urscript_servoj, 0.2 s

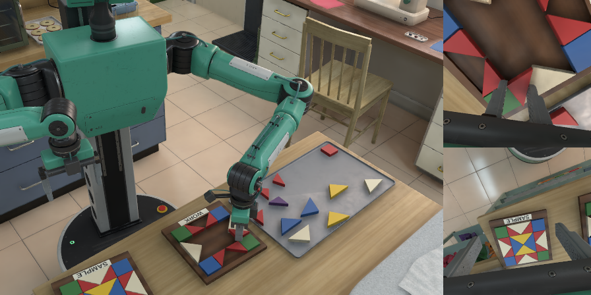R joints 105 56 -86 126 -74 98 -109, 443 -234 1042, 0 0 -100, 0 100 0, 110. L joints 81 37 -93 97 81 -82 113, 598 166 817, 1 -1 -100, -79 61 -1, 30. Torso joints 572. Base. Camera 1350 -375 1853, -67 41 -62, 50 86 4
servoj([1.8301, 0.9850, -1.5076, 2.1939, -1.2908, 1.7107, -1.9082]) # right
rq_move(0) # right
servoj([1.4121, 0.6535, -1.6243, 1.6983, 1.4168, -1.4273, 1.9699]) # left
rq_move(186) # left
set_torso([0.572])
set_base([0.000, 0.000, 0.0000])

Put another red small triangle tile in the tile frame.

servoj([1.4080, 0.6539, -1.6254, 1.6983, 1.4133, -1.4244, 1.9705]) # left
rq_move(200) # left
set_base([0.000, 0.000, -0.0001])
